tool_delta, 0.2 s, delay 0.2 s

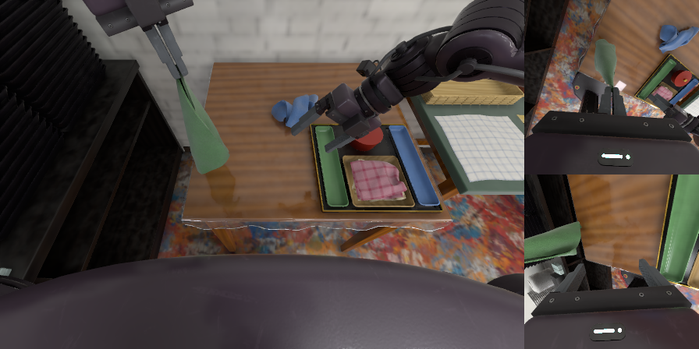R 118 366 303, -58 81 0, 81 58 1, 100. L -135 201 312, 13 99 0, 89 -12 44, 2. Base. Head 0 60. Camera 1253, 0 87 50, 100 0 0

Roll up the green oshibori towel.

R501499499504500494444 L499503494500500533501 B500500500
